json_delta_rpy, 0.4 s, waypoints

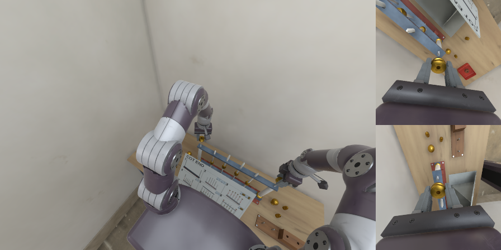R 431 -222 315, -1 0 -100, -100 -2 1, 34. L 441 223 317, 0 -1 -100, -51 86 -1, 35. Base. Camera 8 42 974, 55 36 -76, 55 -84 0

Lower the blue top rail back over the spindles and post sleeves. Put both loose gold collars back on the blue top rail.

{"right": {"position": {"x": 0.5, "y": -6.1, "z": -24.4}, "grip": 0.26}, "left": {"position": {"x": -5.0, "y": -2.7, "z": -25.4}, "grip": 0.27}, "base": {"forward": -0.1, "left": -0.1, "turn_left": 0.0}}
